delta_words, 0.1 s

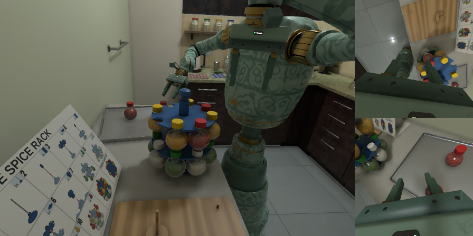R -29 351 1033, -44 66 -61, -81 0 58, 56. L 169 119 461, -1 100 0, -93 -1 37, 60. Base. Camera 510, 2 42 91, 100 -4 0

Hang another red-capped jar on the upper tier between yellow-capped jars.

R left 23 down 15 away 40 cw 3 L right 0 B500500500
